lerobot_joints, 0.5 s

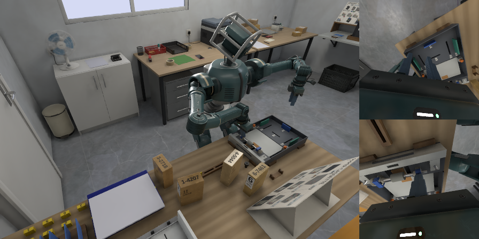R joints 91 39 -101 136 -99 66 8, 283 -52 875, 0 28 -96, -100 -2 0, 0. L joints 105 83 -87 134 104 -102 -78, 297 313 991, 0 1 -100, 76 -65 0, 35. Torso joints 340. Base. Camera 879 -807 1673, -70 38 -61, 49 87 -2
{"right_j1.pos": 91.1, "right_j2.pos": 38.6, "right_j3.pos": -100.9, "right_j4.pos": 136.3, "right_j5.pos": -99.3, "right_j6.pos": 66.1, "right_j7.pos": 7.7, "right_grip.pos": 0, "left_j1.pos": 105.4, "left_j2.pos": 83.0, "left_j3.pos": -86.5, "left_j4.pos": 134.4, "left_j5.pos": 104.3, "left_j6.pos": -102.1, "left_j7.pos": -78.0, "left_grip.pos": 32, "t1.pos": 340.4, "forward.pos": 0.0, "left.pos": 0.0, "turn_left.pos": 0.0}

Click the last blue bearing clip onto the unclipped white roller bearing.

{"right_j1.pos": 95.1, "right_j2.pos": 24.9, "right_j3.pos": -101.9, "right_j4.pos": 129.9, "right_j5.pos": -93.1, "right_j6.pos": 78.4, "right_j7.pos": 14.0, "right_grip.pos": 0, "left_j1.pos": 105.4, "left_j2.pos": 83.0, "left_j3.pos": -86.5, "left_j4.pos": 134.4, "left_j5.pos": 104.4, "left_j6.pos": -102.1, "left_j7.pos": -78.0, "left_grip.pos": 32, "t1.pos": 340.5, "forward.pos": -0.1, "left.pos": -0.1, "turn_left.pos": 0.0}
